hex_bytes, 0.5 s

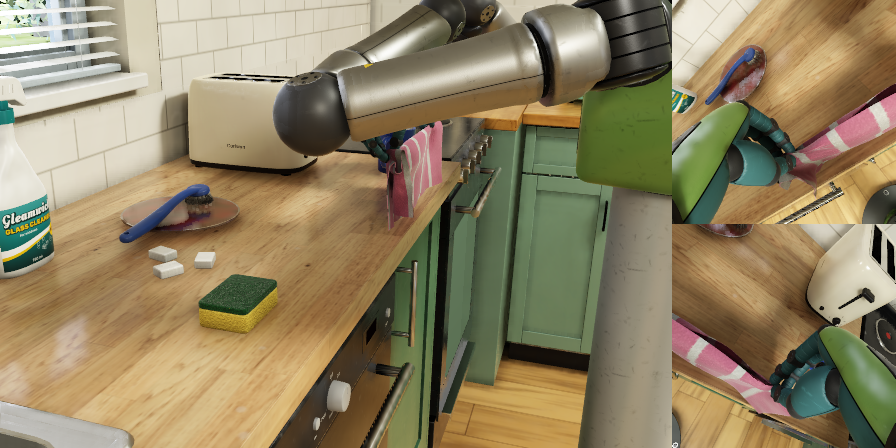R 166 247 1321, 13 99 -6, -92 14 36, 0, tips 14 37 124, 22 49 125, 5 49 125, -12 47 122, -27 49 110. L 89 260 1127, 14 99 -6, 92 -15 -36, 0, tips 16 -44 124, 21 -58 125, 4 -53 126, -13 -50 121, -27 -52 110. Camera 391, 0 32 95, 100 -1 0

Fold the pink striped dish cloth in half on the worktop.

7FDB639A1800800800FFF8008008008008008008008008008008008008008008008004EE986800800800FFA800800800800800800800800800800800800800800800
